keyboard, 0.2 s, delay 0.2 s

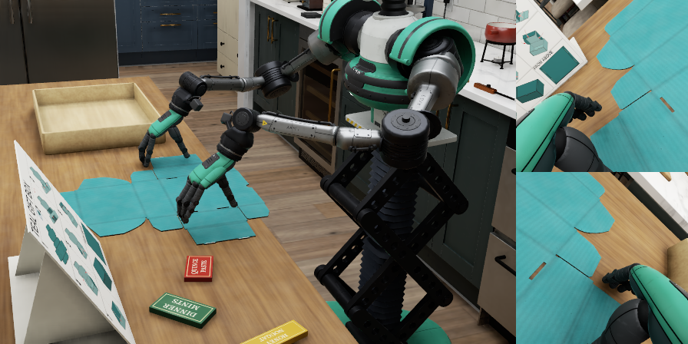R -242 682 1712, 9 99 4, -94 10 -33, 96, tips 15 -12 123, 21 106 124, 4 106 125, -13 107 122, -28 104 102. L -95 643 1319, 10 99 4, 94 -10 34, 96, tips 15 12 123, 21 -106 124, 4 -106 125, -13 -107 122, -28 -104 102. Base. Camera 1552, 1 39 92, 100 -2 0

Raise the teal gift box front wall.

L> f12
